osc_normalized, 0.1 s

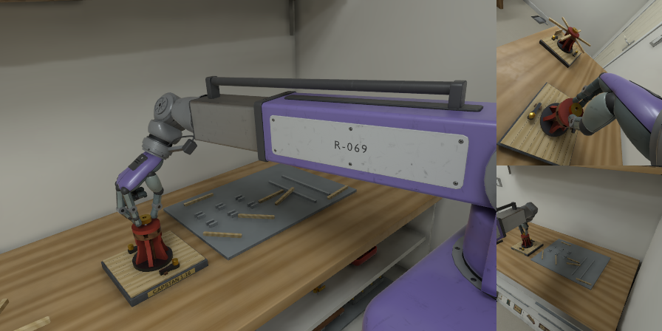R 651 237 133, 0 0 -100, 2 100 0, 23, tips 15 26 122, 24 64 123, 7 64 124, -8 32 78, -18 32 70. Base. Camera -27 439 498, 75 -54 -37, -60 -79 -7

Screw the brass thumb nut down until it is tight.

[0.000, 0.000, 0.000, 0.000, 0.000, 0.000, 0.89, 0.006, 0.029, -0.014, 0.000, -0.022, -0.001, 0.000, -0.020, -0.005, 0.000, 0.000, 0.000, 0.006, -0.006, -0.006, 0.000, 0.000, 0.000]
